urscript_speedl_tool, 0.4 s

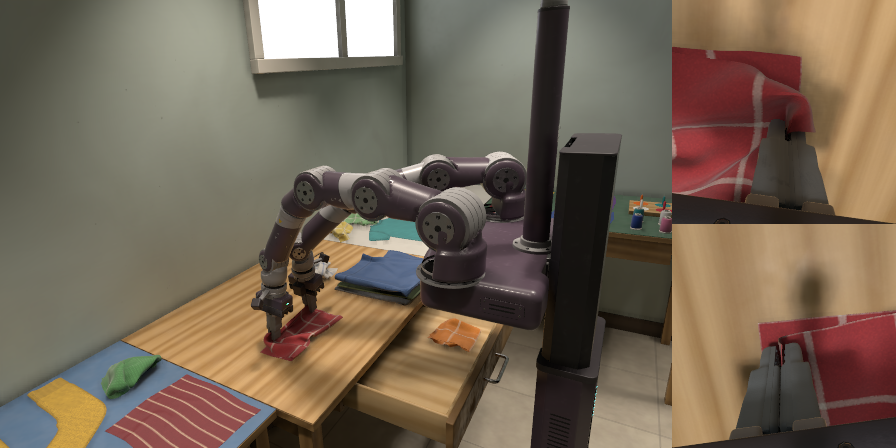R -124 678 1223, 5 98 21, 84 7 -53, 5. L -219 677 1081, -10 99 -3, -84 -7 54, 2. Base. Camera 1485, -2 32 95, 100 7 0

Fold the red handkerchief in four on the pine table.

speedl(in_tool([0.000, -0.006, 0.003, 0.05, -0.03, 0.01]), a=5) # right
rq_move(200) # right
speedl(in_tool([-0.002, 0.005, 0.002, -0.06, 0.00, 0.00]), a=5) # left
rq_move(219) # left
set_base([0.000, 0.000, 0.000])
